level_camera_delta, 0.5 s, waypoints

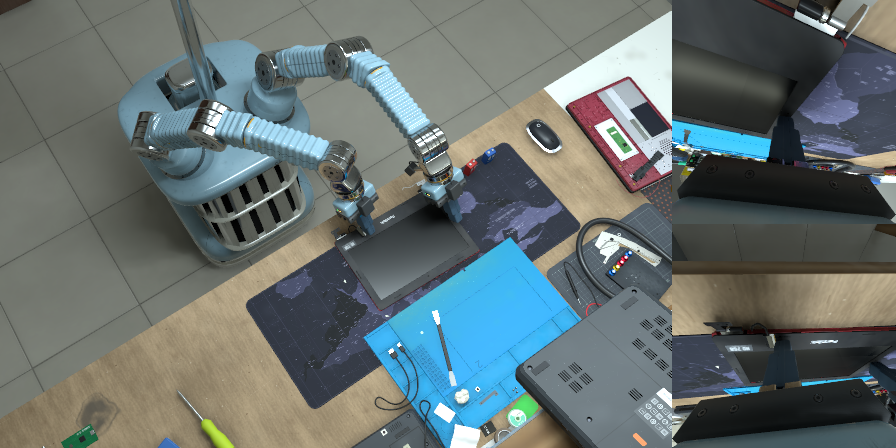R 86 1504 664, 34 88 -33, 71 0 71, 0. L 300 1504 697, 38 82 -43, 75 0 67, 0. Camera 2291, 1 91 41, 100 -1 0

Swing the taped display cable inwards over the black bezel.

R500487500500505500500 L500490501501500501501
